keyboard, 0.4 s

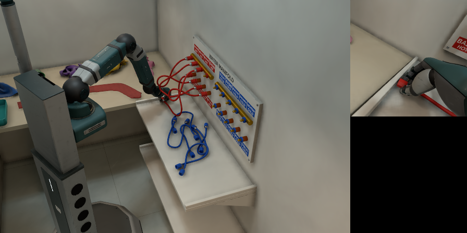R -77 1246 1873, -11 92 37, 87 -9 48, 15, tips 14 30 127, 23 61 128, 5 59 127. Base. Camera 2046, 0 59 81, 100 0 0

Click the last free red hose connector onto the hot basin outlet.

> a3 r17 w2 x15 middle 0 0 -1
